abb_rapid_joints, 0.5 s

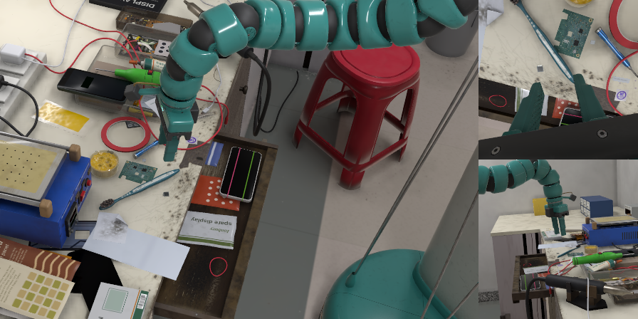R joints -14 10 27 17 44 -33 11, 658 -352 104, 11 -4 -99, -28 -96 1, 38. Torso joints 797. Camera 1173 523 1139, -44 -54 -72, -84 53 11
MoveAbsJ [-14.3,10.4,27.0,16.7,44.2,-33.3,10.5], vmax, fine, tool0;
g_MoveTo 38.0;
Set_torso [797.1];

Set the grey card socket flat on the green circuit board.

MoveAbsJ [-19.5,9.9,24.3,14.5,37.9,-29.0,18.2], vmax, fine, tool0;
